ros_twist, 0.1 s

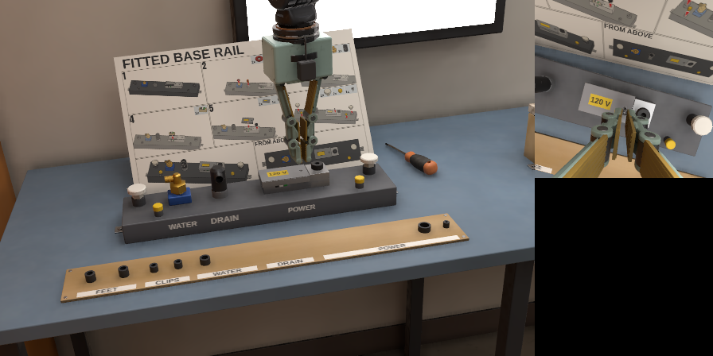R 364 -805 128, 0 0 -100, -99 -14 0, 7. Base. Camera 604 395 677, -12 -89 -45, -98 17 -6

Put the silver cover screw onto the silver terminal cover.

twist: {linear: {x: -0.004, y: -0.001, z: -0.055}, angular: {x: 0.00, y: 0.00, z: 0.00}}
gripper: {position: 0.000}
cmd_vel: {linear: {x: 0.000, y: 0.000}, angular: {z: 0.00}}
